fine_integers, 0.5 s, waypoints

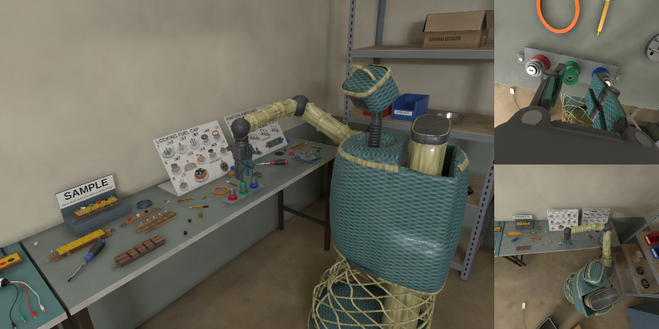R 605 68 100, -1 0 -100, -30 -95 0, 46. Base. Camera -155 1228 735, 50 -78 -39, -85 -52 -6
60455,6805,10047,-31038,4778,101,4604,0,0,0

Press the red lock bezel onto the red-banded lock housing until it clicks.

60480,-12820,12000,-31180,3558,77,4604,5,-1,2
